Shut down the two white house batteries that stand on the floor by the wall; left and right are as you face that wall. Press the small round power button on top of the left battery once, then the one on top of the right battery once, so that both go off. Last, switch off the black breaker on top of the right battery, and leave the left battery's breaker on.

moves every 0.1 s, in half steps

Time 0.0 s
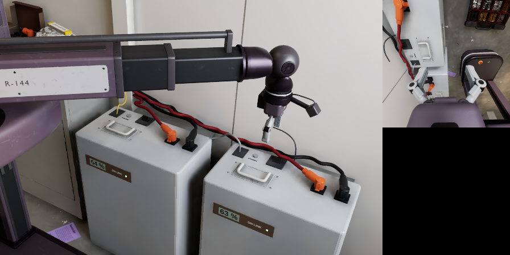C533 R554646465500600499450499414070e529597462

R500500500500500500460
R481500523501490498460
R449500556502476494460
R428498578503466491460
R423498582503464491460
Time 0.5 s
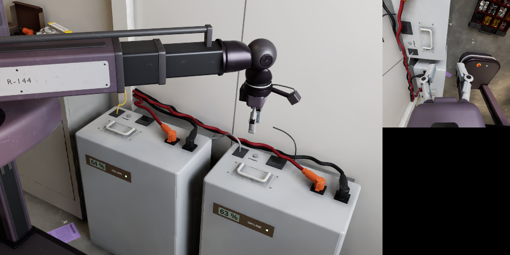C533 R543646478505600501467503406035e519597470

R424500583505464491460
R424498583505462491471
R425498581503462492500
R425498581503464492500
R424498583505464491500
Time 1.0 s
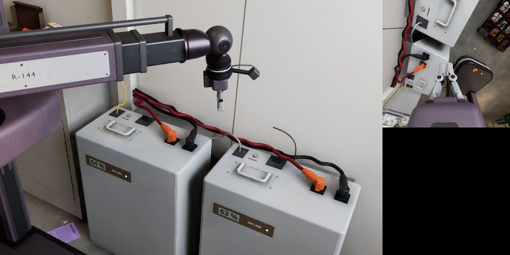C533 R522646500511599507501507400000e496597486

R426498584505464491500
R426498584505464493500
R426498584505462491500
R424496583505462491500
R425496581505464493500
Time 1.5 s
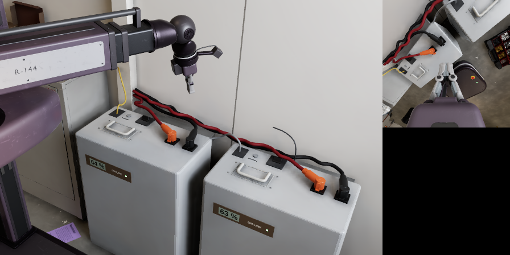C533 R502645523515598515536509407000e476597500

R425496581505464493500
R424496583505462491500
R424496583505462491500
R426496584505464491500
R426496584505464493500
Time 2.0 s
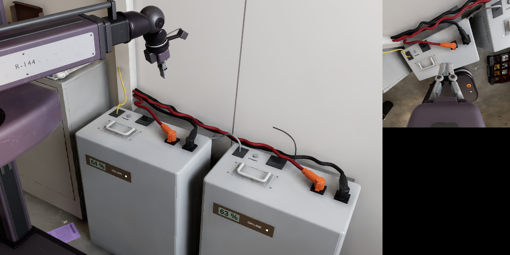C533 R482644546516596524566508425000e458597514

R424496583505464493500
R424496583505464491500
R424496585505462491500
R426496585505462493500
R426496585505462493500
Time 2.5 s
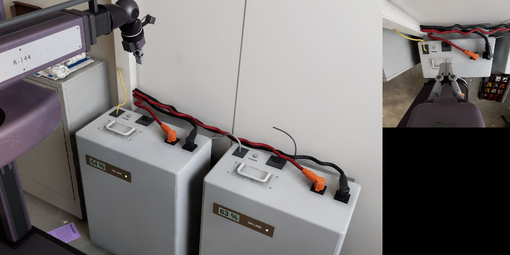C533 R461643568514593533588504452000e442597530

R426494584505464493500
R426494584505464491500
R445496563503472492500
R476500530
R498500506
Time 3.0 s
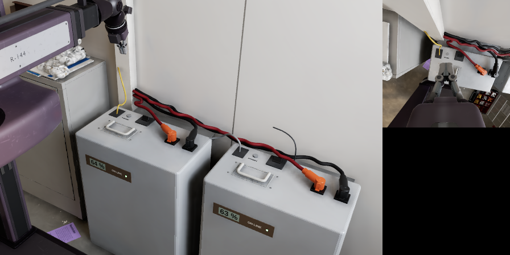C533 R448642583511592537596499473000e431597543

hold
hold
R500504500
R500512500e503512499
R502522501e503522499
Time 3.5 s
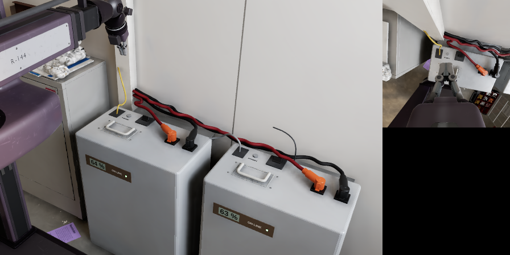C533 R448643583511592538596500473000e431598542

R502532501e502534501
R500544500e502540501
R500552500e503544503
R500558500e502546505
R500558500e503544503
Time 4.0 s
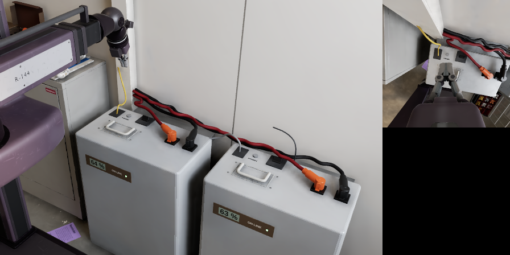C533 R448656583511593536596500473000e431609543

R500554500e502544501
R500556500e502544501
R501554498e502544501
R500554500e503544499
R500552500e502544501
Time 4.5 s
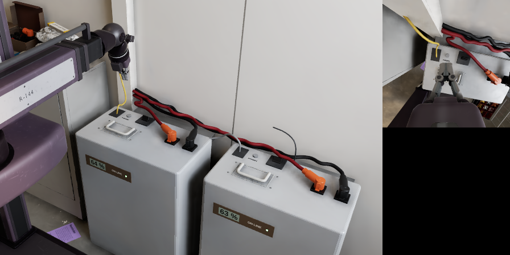C533 R448668583511593536596500473000e432622543

R500556500e502544501
R500554500e502544501
R500554500e502544501
R500554500e503544499
R500554500e503544499
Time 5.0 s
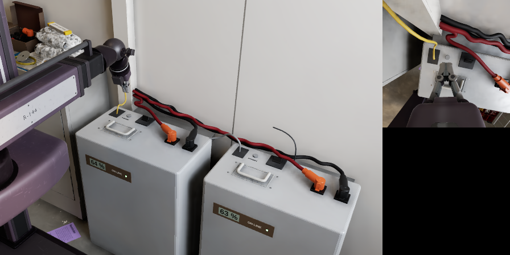C533 R448679583511593536596500473000e432634543

R500554500e503544499
R500552500e501544498
R501546498e501544496
R501536498e500538494
R500522500e501524496
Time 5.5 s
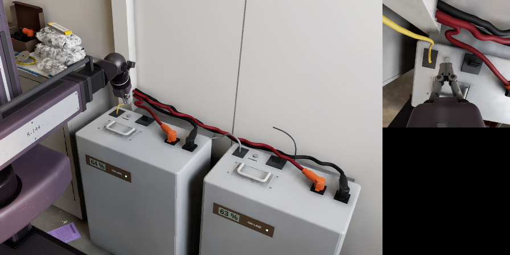C533 R448691583511592537596500473000e431646542

hold
hold
hold
R500506500e501506498
R500520500e501520498
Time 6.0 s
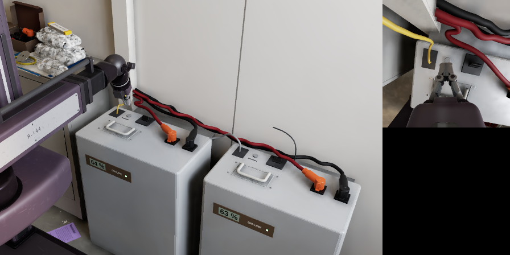C533 R448692583511592538596500473000e431648542

R500536500e503534499
R500544500e503542499
R500542500e501544498
R500530500e501530498
Re501514498
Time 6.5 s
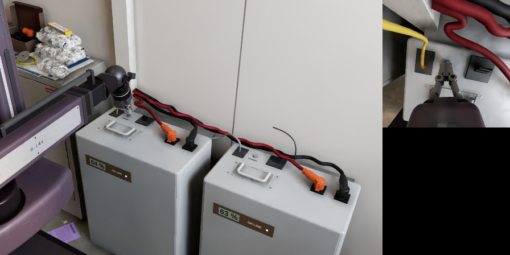C533 R448703583511592538596500473000e431657543

hold
hold
hold
R502500501
R505502504499500502500
R508504507497500501500
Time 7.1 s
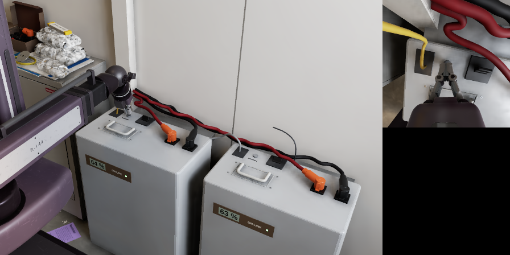C533 R448703584511592537596500473000e432658543

R506506507490500503500
R501508503483500505500
R501510503481500506500
R502508501483500505500
R500506500490500503500
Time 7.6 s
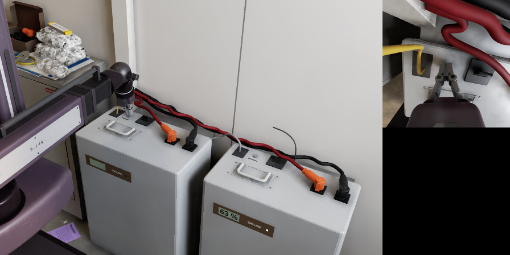C533 R449704585507596526596500473000e435657550

hold
hold
R500502500
R500492500e500490500
R500476500e500474500
R500456500e501460498
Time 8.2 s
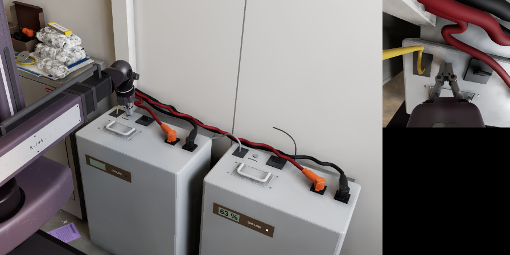C533 R449703585507597524596500473000e435655551

R500448500e499454497
R500448500e499454497
R500456500e500456500
R500472500e502472501
hold
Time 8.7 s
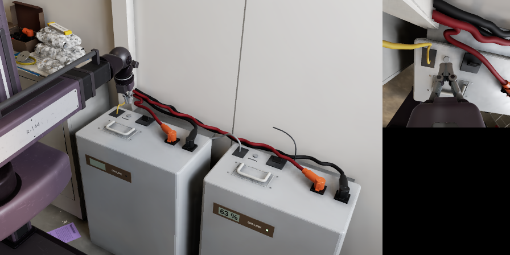C533 R449691585507597524596500473000e435644551

hold
hold
hold
R540498479502502501500
R580498457503504499500
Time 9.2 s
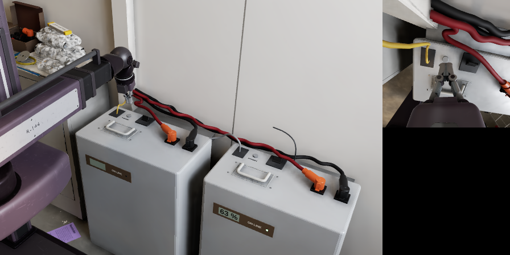C533 R450691584507597524596500473000e437644549

R595498450503506497500
R593498451503506497500
R595498450503506499500
R595498450503506499500
R595496452505506498500
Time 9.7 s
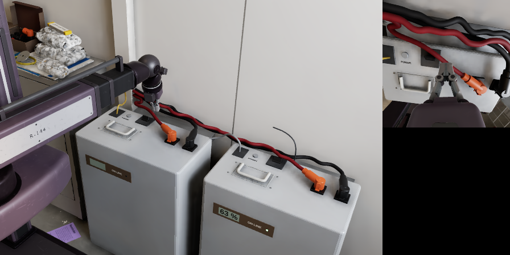C533 R475691571509596526595500468000e458644537

R595496450505506498500
R593498449503506497500
R593498451503506497500
R593498451503506497500
R595498452503506497500
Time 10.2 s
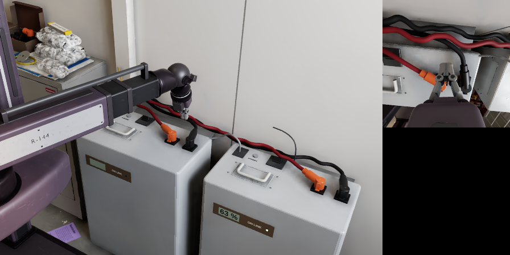C533 R500690557512595530593500463000e478644525

R593498451503506499500
R593498451503506499500
R595498450503508497500
R593496451503508497500
R593496451503506497500
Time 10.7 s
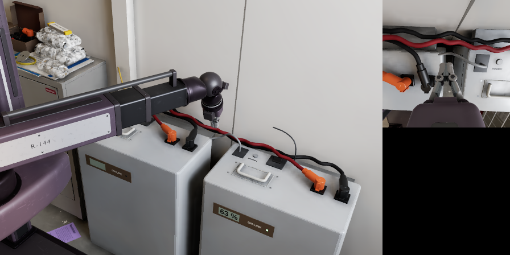C533 R528690542516593533590500457000e500644513

R592498453503506497500
R595498452503506499500
R595498452503506499500
R593496451503506497500
R585496455503506497500
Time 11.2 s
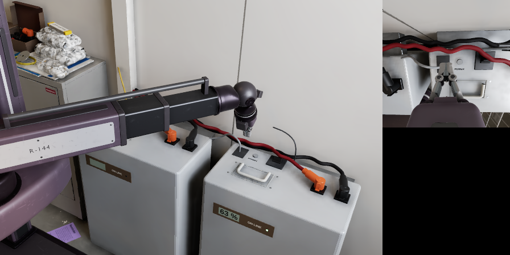C533 R551689530518592534588500453000e522644502

R553498471
hold
hold
hold
R500500500
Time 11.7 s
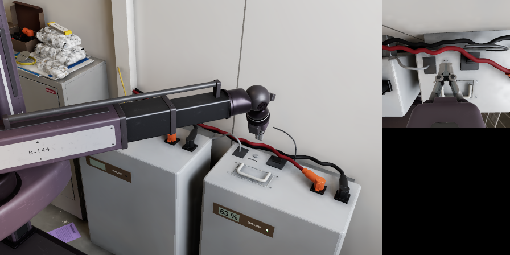C533 R560689525520592535587500451000e528644499

R500510500e500510500
R500526500e500526500
R500542500e500538500
R500550500e501544503
R500550500e501546503
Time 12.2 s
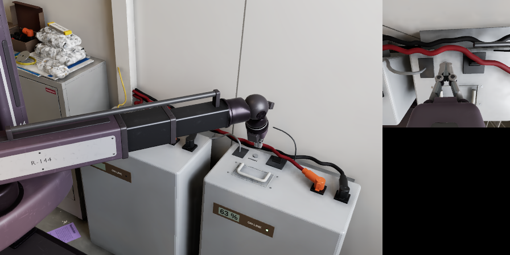C533 R560698525520592534587500451000e528652499

R500544500e500544500
R500530500e499532497
hold
hold
hold
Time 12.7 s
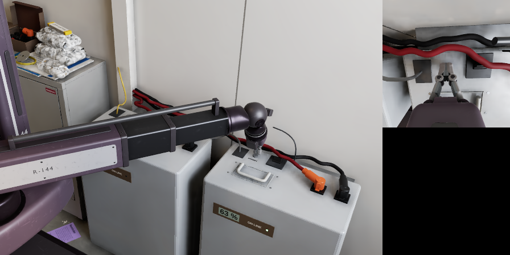C533 R560703525520592535587500451000e528658499

hold
R496500499
R492502497497500501500
R494506498492500505500
R498510499486500508500
R502510501486500508500
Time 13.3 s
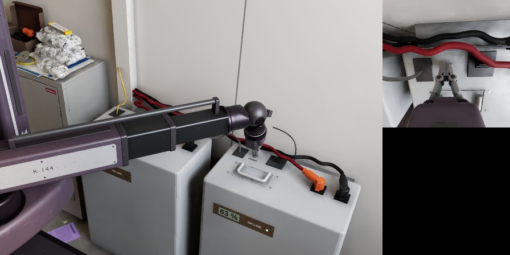C533 R559704525517594530587500451000e528658501

R501508503486500508500
hold
hold
hold
R500496500513500494500
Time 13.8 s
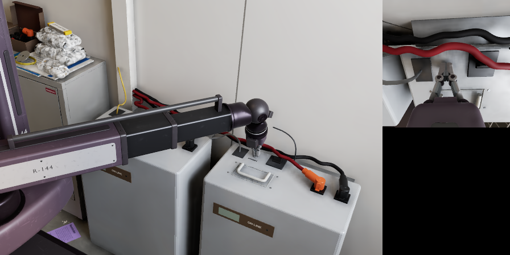C533 R560705525514596524587500451000e530658504

R502488494524500488535
R516486470519500488500
R532492443
R546498440
R549498454
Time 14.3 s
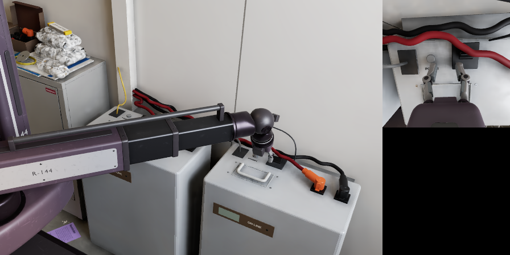C533 R565703515520591535587500451041e532658491

R546500474
R537500492
R528500510
R520500522
R510500519
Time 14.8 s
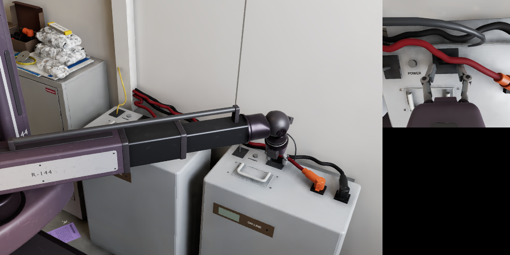C533 R574703514520592535587500451041e541658490

hold
hold
hold
R499500504500500500478
hold
hold
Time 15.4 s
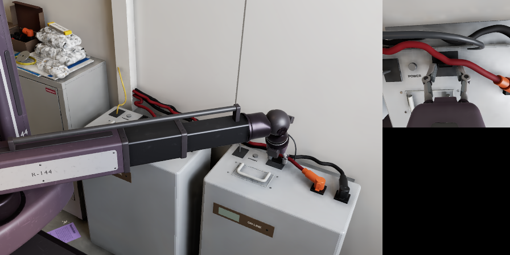C533 R575703515520592534587500450037e541658491

hold
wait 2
R502500501
R498500493
R493500485
R488500476
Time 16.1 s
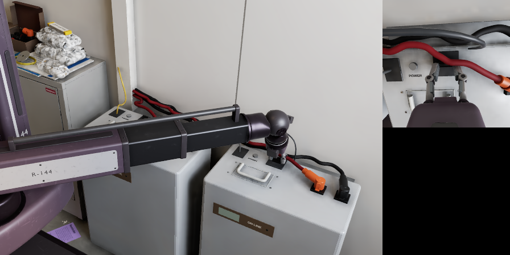C533 R575703515521591536587500450028e541658490

R484500468
R485500471
hold
hold
hold
R500500500500500500519
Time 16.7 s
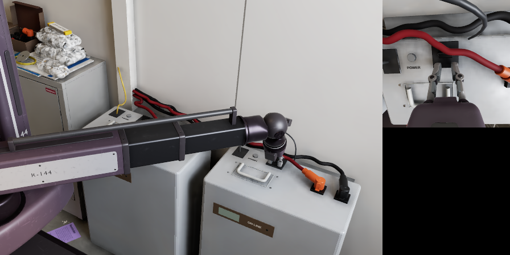C533 R572703511520592535587500450019e539658487

hold
hold
hold
hold
R505500508
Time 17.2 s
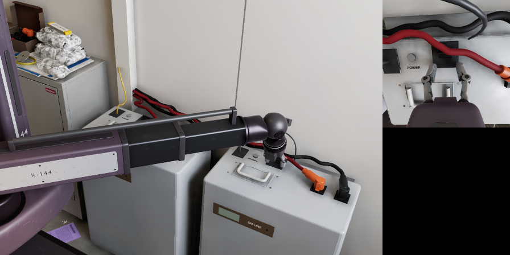C533 R572703511520592535587500450038e539658487

R512500519
R514500525
R513500522
R508500514
hold
